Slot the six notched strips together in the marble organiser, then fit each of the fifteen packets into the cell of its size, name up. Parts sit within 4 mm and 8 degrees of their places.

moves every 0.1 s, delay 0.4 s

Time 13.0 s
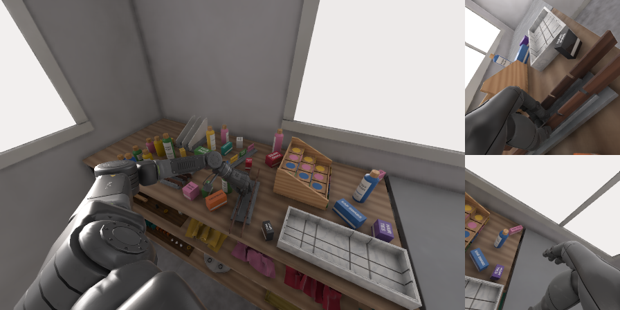C536 R622547308500600500567500574096t515488623i521606624m504606625r487607622l472604602e614532218 L505648381517596522406509531000t515461624i523448626m505447624r490460563l479460557e416581336 E542536

L528462480500481500500
L538468473500479500500t503480492l500499498
L543476469500478500500
L548483467500478500500r499499499
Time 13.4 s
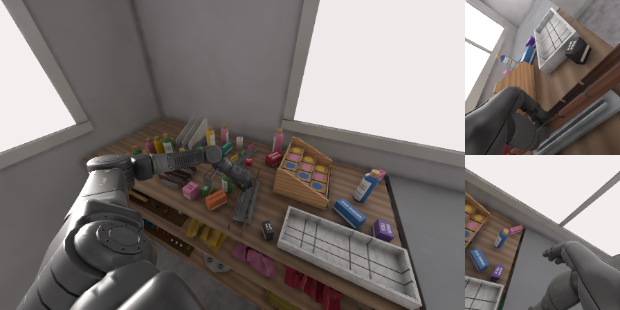C536 R622547308500600500567500574096t515488623i521606624m504606625r487607622l472604602e614532218 L506638380515596523404509526000t515462624i524449626m505447624r490460559l479460554e414576336 E542536

L550487466501478500500
L551490466501478499500
L550492466501478499500r500498499l500499499
L551495465500477499500
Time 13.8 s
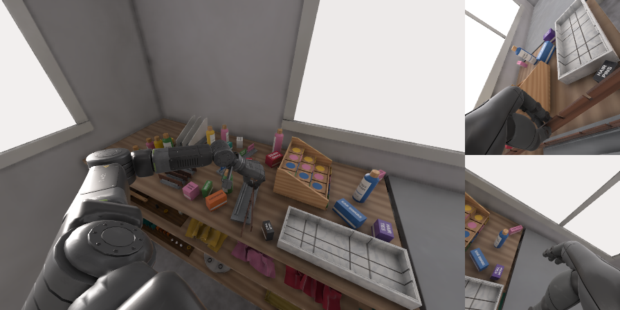C536 R622547308500600500567500574096t515488623i521606624m504606625r487607622l472604602e615532218 L518626372509596526400509501000t515462624i525450626m505447625r491459557l479459552e416574338 E542536

L551496465500478500500
L551498464500478500500e580523494
L551499465501478500500e581517488
L550502465501478500500
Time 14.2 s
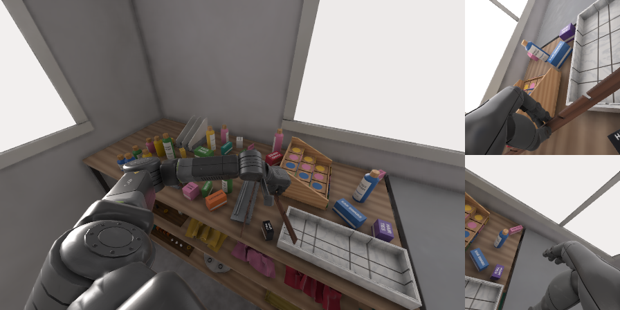C536 R622547308500600500567500574096t515488623i521606624m504606625r487607622l472604602e614532218 L537623359502596528404509473000t515462624i525450626m505447625r490458556l478458551e434586342 E542536

L550503465501479500500
L549505465500479500500
L548506466500479500500
L545509468500479500500i495512495
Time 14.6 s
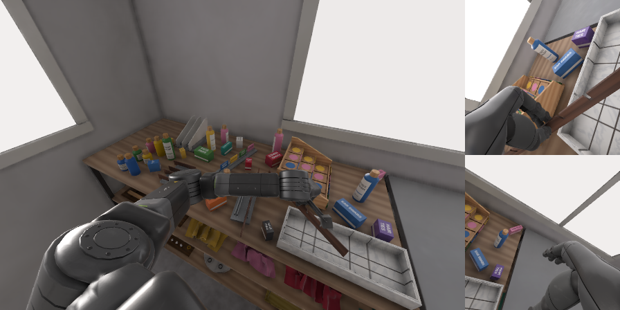C536 R622547308500600500567500574096t515488623i521606624m504606625r487607622l472604602e614532218 L556622346494596527416510447000t515462624i525450626m505447625r490457556l478458551e463595340 E542536

L539513472500480500500e555495459
L526520481500485500500e536497469
L512524491501491500500e517499484
L502524498e504501496
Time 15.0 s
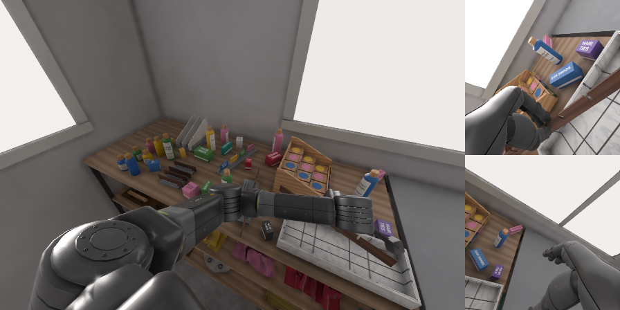C536 R621547308500600500567500574096t515488623i521606624m504606625r487607622l472604602e614532218 L575624333487596524434510425000t515462624i525450626m505447625r490457556l478458551e492599328 E542536

L499518500500499499500
L499509500
hold
hold
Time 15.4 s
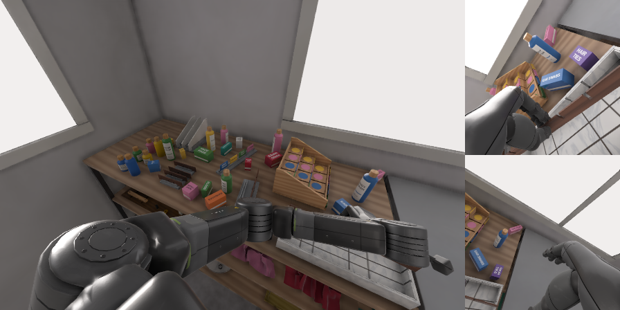C536 R621547308500600500567500574096t515488623i521606624m504606625r487607622l472604602e613532219 L585632325481596521451509413000t514462624i523449626m505447625r490457556l478458551e507598317 E542536

hold
hold
hold
L498499501
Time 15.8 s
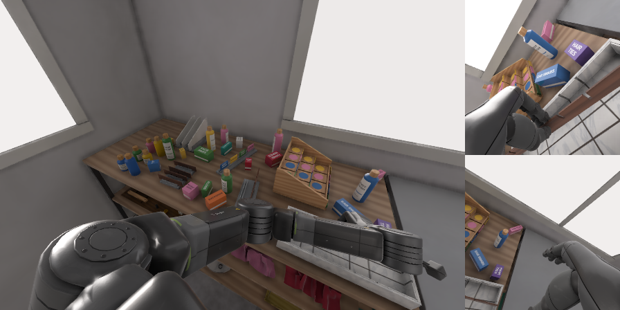C536 R621547308500600500567500574096t515488623i521606624m504606625r487607622l472604602e614532218 L586637325481596521452510413000t514462624i523449626m505447625r490457556l478458551e507599316 E542536

L497499502
hold
hold
hold
L498497500
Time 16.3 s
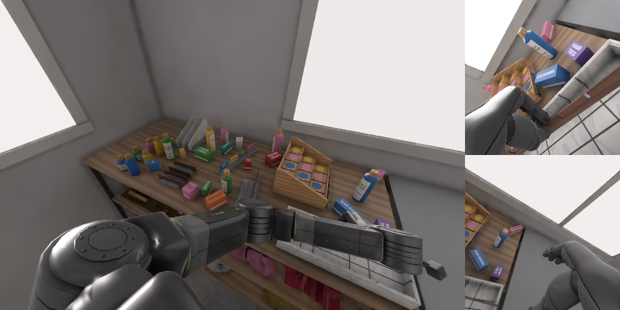C536 R621547308500600500567500574096t515488623i521606624m504606625r487607622l472604602e614532219 L586637325481596521452510413000t514462624i523449626m505447625r490457556l478458551e507599316 E542536

L498495500500499500500e502495502
L499494500499497499500e504493502
L500496500498494498500e505493501
R498499500 L499500499498494498500e504495500
L499501499499495499500
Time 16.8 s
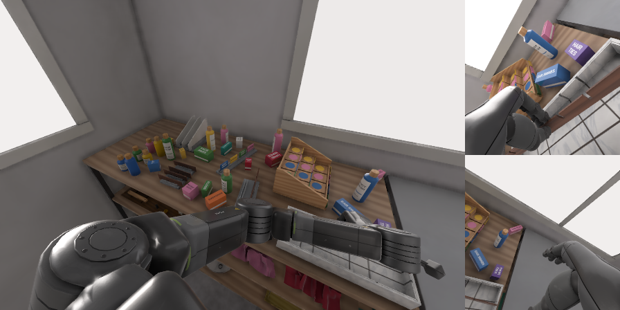C536 R621547308500600500567500574096t515488623i521606624m504606625r487607622l472604602e614532219 L586637325481596521452510413000t514462624i523449626m505447625r490457556l478458551e506599317 E542536

hold
hold
L498499500
hold
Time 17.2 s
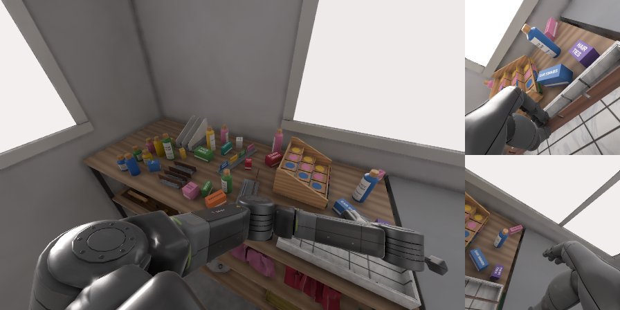C536 R621547308500600500567500574096t515488623i521606624m504606625r487607622l472604602e614532219 L586636325482597518458509410000t514462624i523449626m505447625r490457556l478458551e508597317 E542536

hold
L499500500
L499502499500500499500
L499503499
L498504500
L499503502
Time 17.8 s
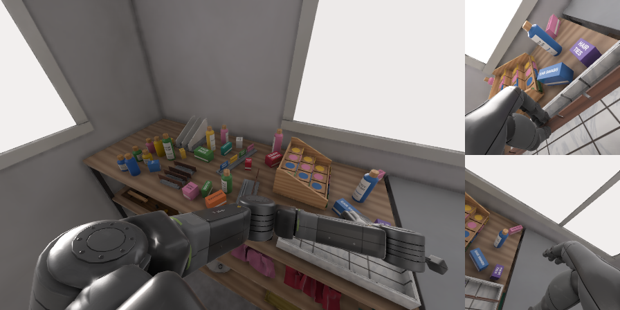C536 R621547308500600500567500574096t515488623i521606624m504606625r487607622l472604602e614532219 L586636325482597517460509409000t514462624i523449626m505447625r490457556l478458551e508596317 E542536

L499504502
L499504501
L499505499
L498505498
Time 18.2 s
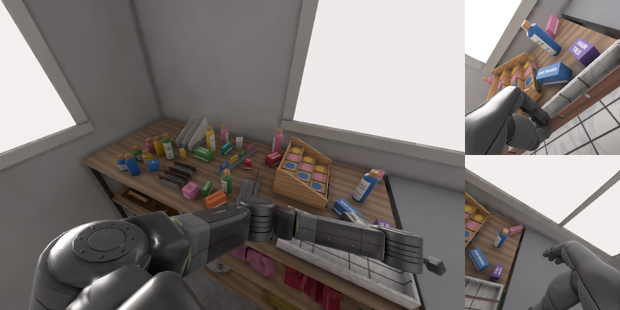C536 R621547308500600500567500574096t515488623i521606624m504606625r487607622l472604602e614532219 L586638325482597517460509409000t514462624i523449626m505447625r490457556l478458551e508597317 E542536

L498505498e500500501
L498505500
L499505500
L499505500
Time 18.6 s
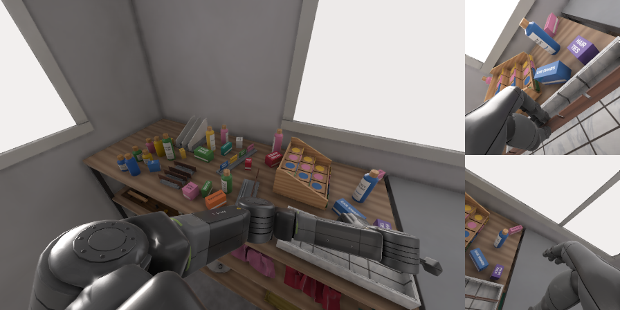C536 R621547308500600500567500574096t515488623i521606624m504606625r487607622l472604602e614532219 L586640326482597517460509409000t514462624i523449626m505447625r490457556l478458551e507598316 E542536

L499505499
L499505500
L499505500
L498505500e499497502
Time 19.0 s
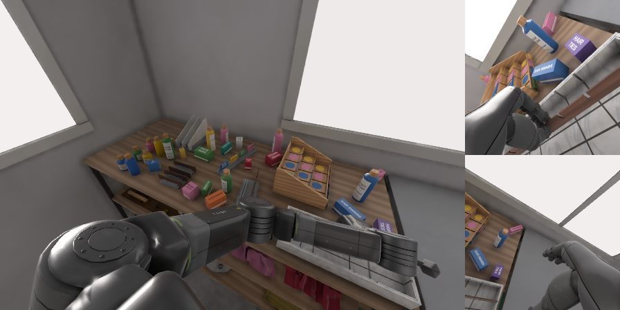C536 R621547308500600500567500574096t515488623i521606624m504606625r487607622l472604602e614531219 L586642325482597517460509409000t514462624i523449626m505447625r490457556l478458551e507598316 E542536

L498505500e500495503
L499505500e501494503
L499504500
hold
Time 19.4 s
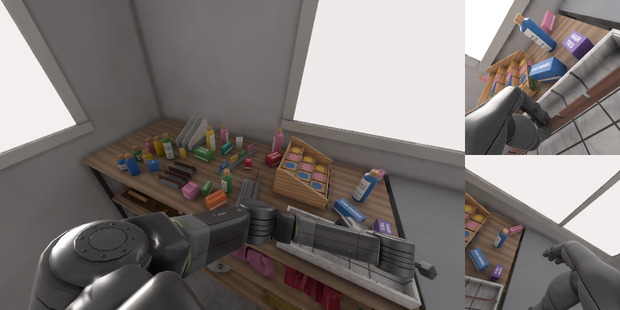C536 R621547308500600500567500574096t515488623i521606624m504606625r487607622l472604602e614531219 L586644325482597517460509409000t514462624i523449626m505447625r490457556l478458551e507599316 E542536

hold
Lt503483493i498511495m500506497
L498498500t501494498i499504499m500502499
Lt500501500i499499500m500499500
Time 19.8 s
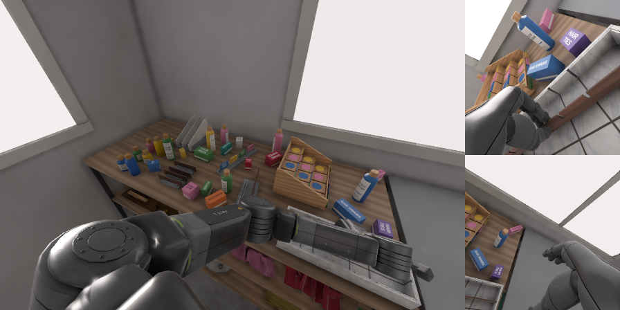C536 R621547308500600500567500574096t515488623i521606624m504606625r487607622l472604602e614532219 L586647325482597517460509409000t514462624i523449626m505447625r490457556l478458551e507597317 E542536

L499498500t500501500i499499500m500499500
Lt500501500i500498500m500498500
Lt500501499i500494501m500497500
Lt500504499i500494499m500495500r500501501l500500501
L498497499t501509500i500482500m500491501r500502504l500502504
L498488499t501507501i501485500r500501503l501503504
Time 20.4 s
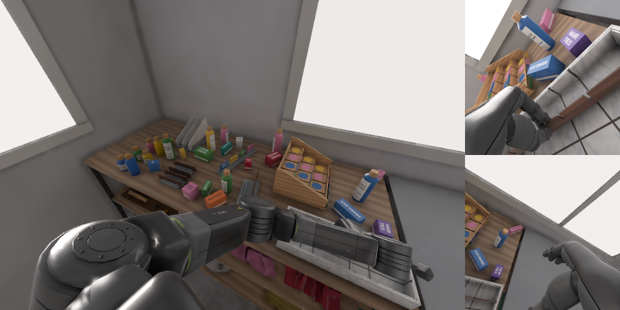C536 R621547308500600500567500574096t515488623i521606624m504606625r487607622l472604602e614532219 L586647325482597517460509409002t514465624i523449626m505446625r490457556l478458551e507597317 E542536

L498478501500501499500t501502501i501492500r500501506l500501503
L494473504500506499500m501498499l500500502
L487476509500511498500i500502499m501499500l500500502
L476483516499516498500r500500502
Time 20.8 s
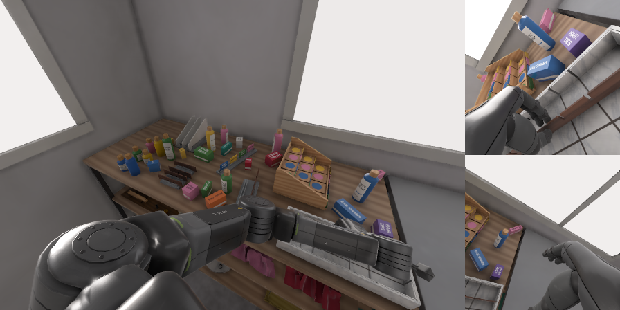C536 R621547308500600500567500574096t515488623i521606624m504606625r487607622l472604602e614532219 L586646325482597517460509409013t514469624i522442626m505440625r490458557l478459552e507597317 E542536

L468488523498519497500i500501500r500500502l500500502e451496539
L462494526498520498500r500500502e442495539
L461497527498521497500l501500502e438494535
L461499527498521498500r500501501e436493529
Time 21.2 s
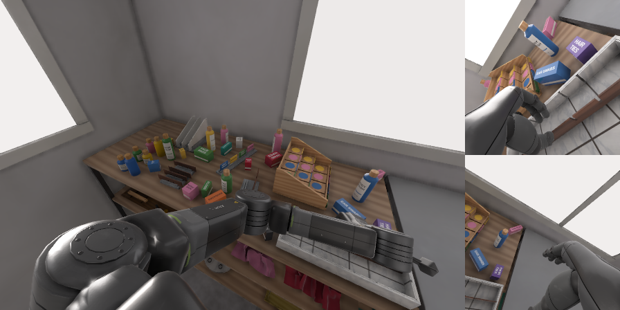C536 R621547308500600500567500574096t515488623i521606624m504606625r487607622l472604602e613532219 L584638327485597519454510412022t515471625i523435626m506435625r490459563l478460556e504595322 E542536

L460500528497521498500e433490525
L460501528497521498500l500501501e434486519
L460502529497521498500
L461501529497521498500
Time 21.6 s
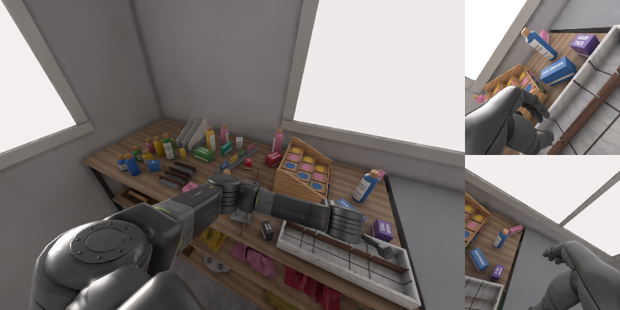C536 R621547308500600500567500574096t515488623i521606624m504606625r487607622l472604602e614532218 L572635335493598519433510426021t515471625i523435626m506435626r490459565l478460558e484594336 E542536

L461502528497521498500
L461502527496521499500
L461503527496521499500
L461502529496521499500
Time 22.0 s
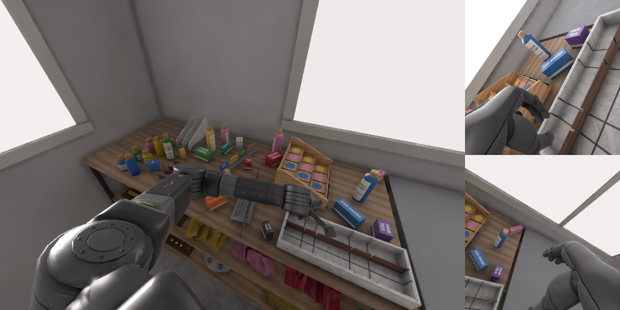C536 R621547308500600500567500574096t515488623i521606624m504606625r487607622l472604602e614532218 L557636346501599517415509448021t515471625i523435626m506435626r490460566l478461560e459589344 E542536

L462502528497521499500
L463502528497521499500
L464502526497520499500
L465502526496520500500
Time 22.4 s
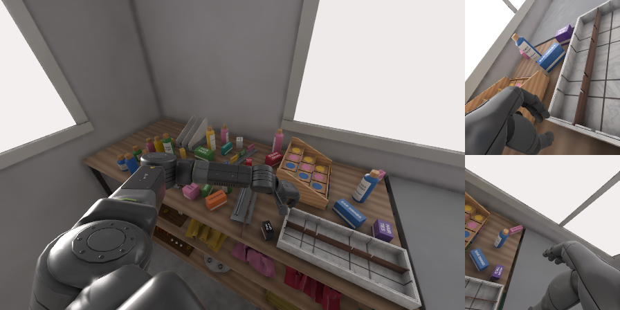C536 R622547308500600500567500574096t515488623i521606624m504606625r487607622l472604602e614532218 L543637357506599511404509473021t515471625i523435626m506435626r490460566l478461560e439581345 E542536

L465502525496521500500
L471501520497520500500
L477500515498517499500
L486498509499512500500
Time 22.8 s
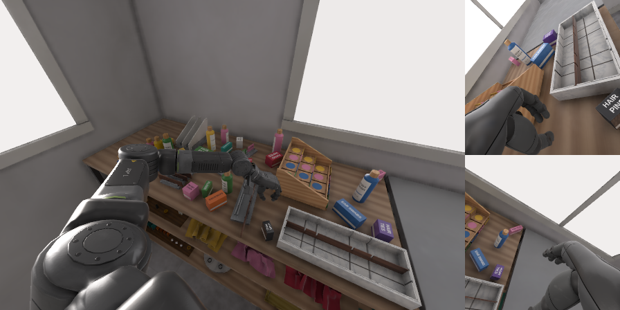C536 R622547308500600500567500574096t515488623i521606624m504606625r487607622l472604602e614532218 L529639368509599506400510498021t515471625i523435626m506435626r490460566l478461560e429574344 E542536

L491499505499508500500
hold
L498499500
hold
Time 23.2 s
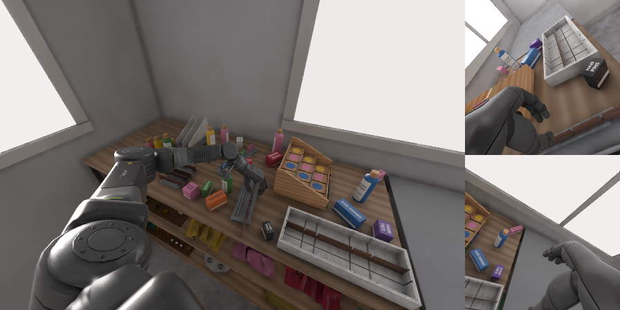C536 R622547308500600500567500574096t515488623i521606624m504606625r487607622l472604602e614532218 L517640376510599499403510522021t515471625i523435626m506435626r490460566l478461560e428576343 E542536

hold
hold
hold
L502499498
hold
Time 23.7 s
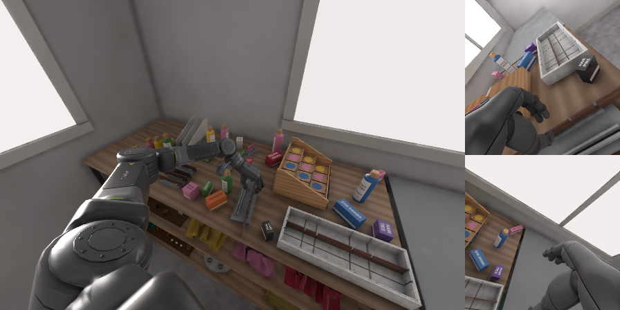C536 R622547308500600500567500574096t515488623i521606624m504606625r487607622l472604602e614532218 L515640378510599497405510529021t515471625i523435626m506435626r490460566l478461560e429576343 E542536

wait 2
L501505498500501501500e503499501
L501511498
L501516498
L501515498
L500511498
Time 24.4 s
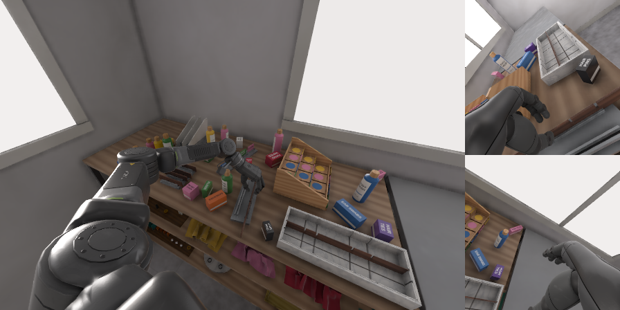C536 R622547308500600500567500574096t515488623i521606624m504606625r487607622l472604602e614532218 L515640378510599498405510529021t515471625i523435626m506435626r490460566l478461560e429576343 E542536

L500506499
L500502499
hold
hold
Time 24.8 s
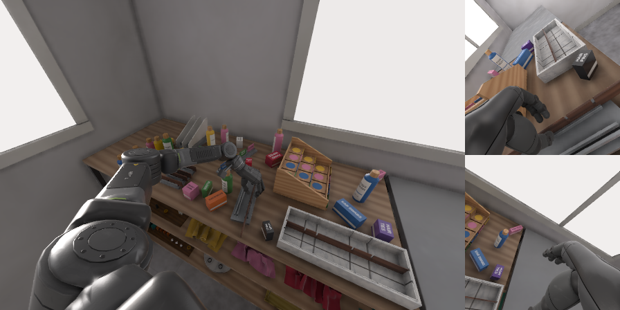C536 R622547308500600500567500574096t515488623i521606624m504606625r487607622l472604602e614532218 L515645378509600497405509530021t515471625i523435626m506435626r490460566l478461560e431578344 E542536

hold
Lt500494500i500505500m500506500
hold
Lt500494500i500506500m500506500
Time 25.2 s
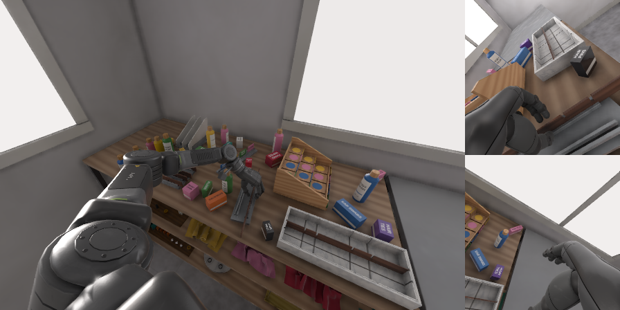C536 R622547308500600500567500574096t515488623i521606624m504606625r487607622l472604602e614532218 L515647378509600497405509529021t515471625i523435626m506435626r490460566l478461560e431579343 E542536

Lt500495500i500506500m500506500
Lt500495500i500506500m500506500
Lt500495500i500506500m500506500
Lt500494499i500505499m500505499
Lt500492497i499504498m499504498l501500499
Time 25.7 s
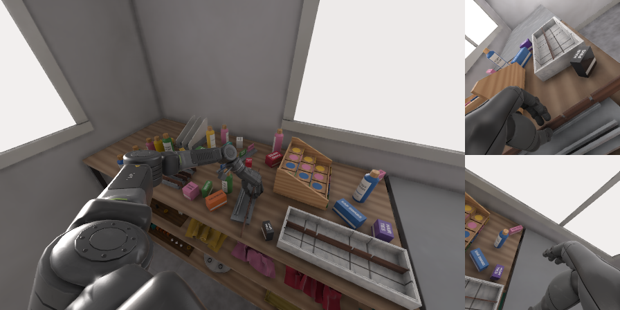C536 R622547308500600500567500574096t515488623i521606624m504606625r487607622l472604602e614532218 L515647378509600497405509529009t515465625i523441626m506441626r490460566l478461560e431579343 E542536

Lt501484493i498507496m499507495r500500497l501500497
Lt502477490i498510496m499510494
L500494499t503478491r500500497l501500497
L500485499r500500497l501499497
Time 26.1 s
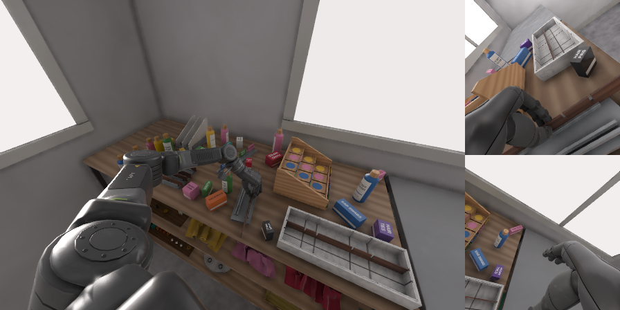C536 R622547308500600500567500574096t515488623i521606624m504606625r487607622l472604602e614532218 L515647378509600497405509529001t515462625i524447626m507447626r490460566l478461560e431579343 E542536

L501476498500497500500i497510496r500500497
L504471495500493500500r500500497l500500498
L510471490500488500500r500500497l500500498
L518473482500484500500
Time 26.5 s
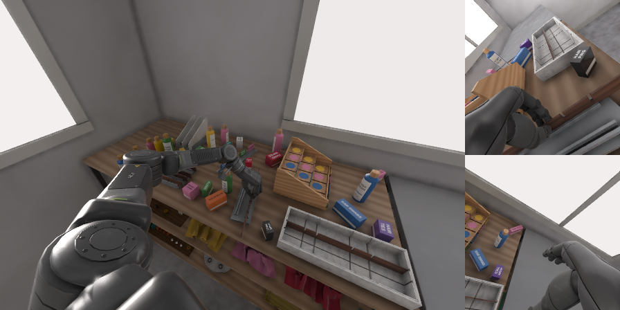C536 R622547308500600500567500574096t515488623i521606624m504606625r487607622l472604602e614532218 L515646378509600497405509529000t515461624i524447626m506447625r490460562l479461556e431579343 E542536

L526477475500481501500
L531482471500480501500r499499498l500499499e500486503
L534485469500480500500
L535487467500480499500
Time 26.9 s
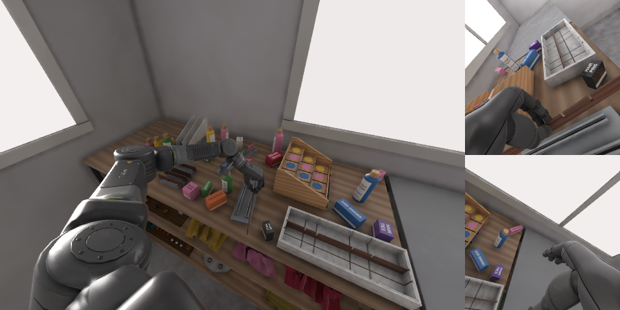C536 R622547308500600500567500574096t515488623i521606624m504606625r487607622l472604602e614532218 L518636376509600498402509519000t515461624i524447626m507447625r491460559l479460553e428575343 E542536

L535489466500480499500r500498499l500499499
L535490466500479500500
L536491467500479500500
L537492467501478499500
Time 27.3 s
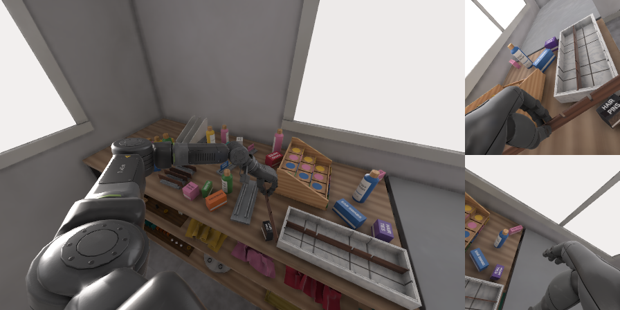C536 R622547308500600500567500574096t515488623i521606624m504606625r487607622l472604602e614532218 L529630365509600501401509494000t515461624i524447626m507447625r490460557l479459552e427570344 E542536

L537493467501479499500
L537494466500479499500
L537495466500479500500e558517499
L536496466500479500500e561516495
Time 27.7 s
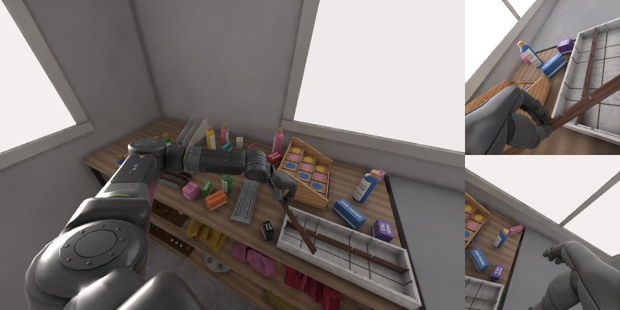C536 R622547308500600500567500574096t515488623i521606624m504606625r487607622l472604602e614532218 L543627353508600503406509468000t515461624i524447626m507447625r490458556l478458551e436572347 E542536

L536496467501479500500e563513491
L535498467500480500500e563512486
L535499466500480500500
L535501467500480500500
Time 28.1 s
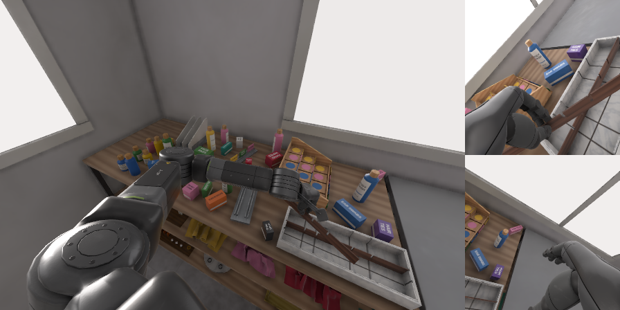C536 R622547308500600500567500574096t515488623i521606624m504606625r487607622l472604602e614532218 L557625340508600505418509444000t515461624i524447626m507447625r490458556l478458551e454579348 E542536

L533504469501480500500
L530508471501480500500
L522514477501483500500
L512521487500489500500e522509480
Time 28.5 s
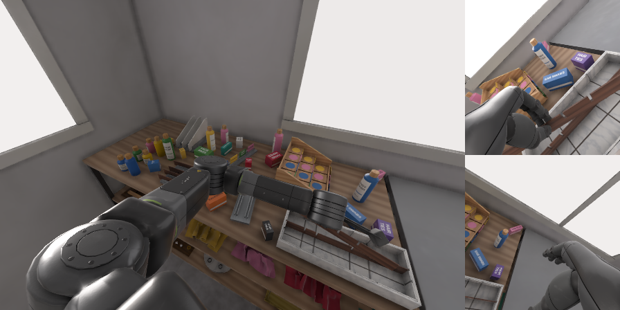C536 R621547308500600500567500574096t515488623i521606624m504606625r487607622l472604602e614532218 L571625328506600507436509424000t515461624i524447626m507447625r490458556l478458551e478584343 E542536

L503523496500495500500
L499520500
L498513501
hold
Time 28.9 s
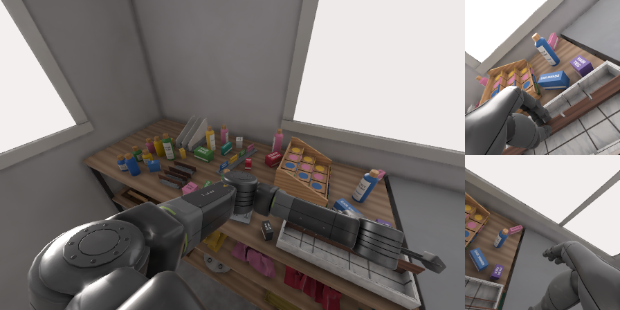C536 R621547308500600500567500574096t515488623i521606624m504606625r487607622l472604602e614532219 L581629318504599509456510411000t515461624i524447626m507447625r490458556l478458551e497589331 E542536

hold
hold
hold
hold
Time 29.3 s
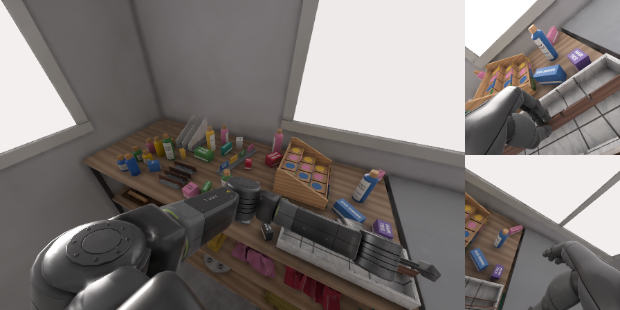C536 R621547308500600500567500574096t515488623i521606624m504606625r487607622l472604602e614532218 L582636318504600509458510410000t515461624i524447626m507447625r490458556l478458551e499592328 E542536

hold
L498499500500499500500
L498499501
hold
Li497511495m499509495r500499499
hold
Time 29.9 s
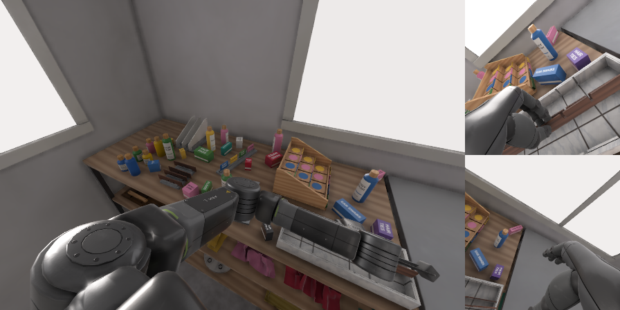C536 R621547308500600500567500574096t515488623i521606624m504606625r487607622l472604602e614532218 L582637318504600509458510410000t515461624i524447626m507447625r490458556l478458551e499592328 E542536

hold
L498499499500502499500
L498500499501504498500
L498500498501504498500
L498500498501504498500
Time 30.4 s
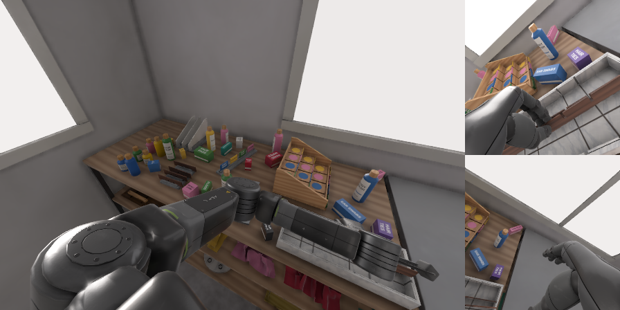C536 R621547308500600500567500574096t515488623i521606624m504606625r487607622l472604602e614532218 L581637318504600509459510409000t515461624i523447625m507447625r490457556l478458551e499592328 E542536

hold
hold
hold
hold
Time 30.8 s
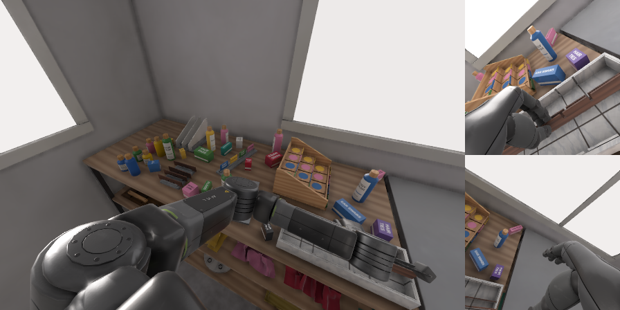C536 R621547308500600500567500574096t515488623i521606624m504606625r487607622l472604602e614532218 L581637318505599510456511411000t515461624i523447625m507447625r490457556l478458551e498593329 E542536

L499499499
L500500498
L500502499
L500503500
L499504501
L499504501
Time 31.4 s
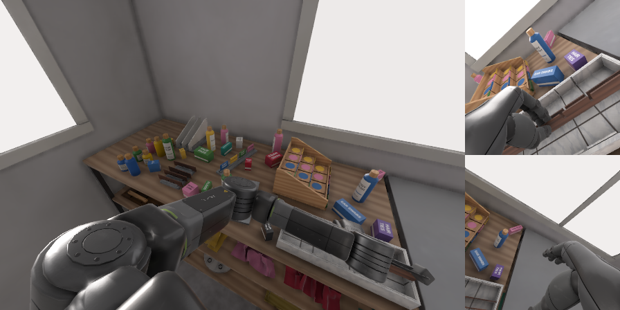C536 R621547308500600500567500574096t515488623i521606624m504606625r487607622l472604602e614532218 L581637317507599510454512412000t515461624i523447625m507447625r490457556l478458551e497593329 E542536

L499504501
L498505500
L498505499
L498506499
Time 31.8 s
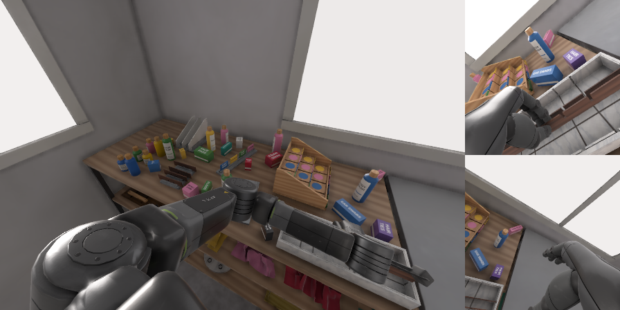C536 R621547308500600500567500574096t515488623i521606624m504606625r487607622l472604602e614532218 L582639317507599510454512412000t515461624i523447625m507447625r490457556l478458551e497593329 E542536

L499505499
L499505499
L499505500
L499505500
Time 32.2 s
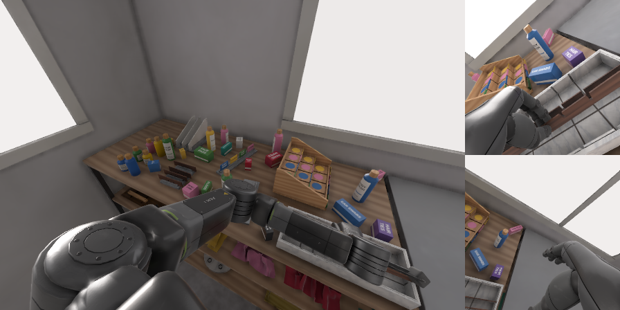C536 R621547308500600500567500574096t515488623i521606624m504606625r487607622l472604602e614532218 L581641317507599510454512412000t515461624i523447625m507447625r490457556l478458551e497594329 E542536

L499505500
L499505500
L499506500
L499506500
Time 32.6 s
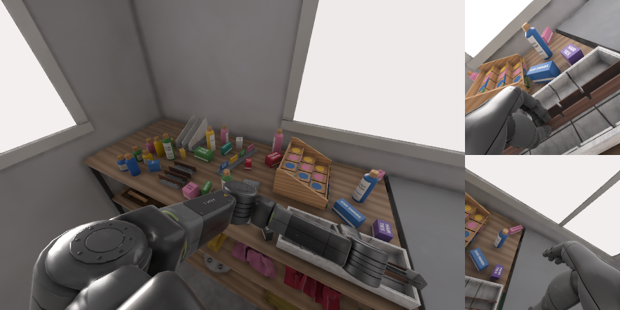C536 R621547308500600500567500574096t515488623i521606624m504606625r487607622l472604602e614532219 L582644317507599510454512412000t515461624i523447625m507447625r490457556l478458551e496596328 E542536

L499504499e500500501
Le501498502
hold
hold
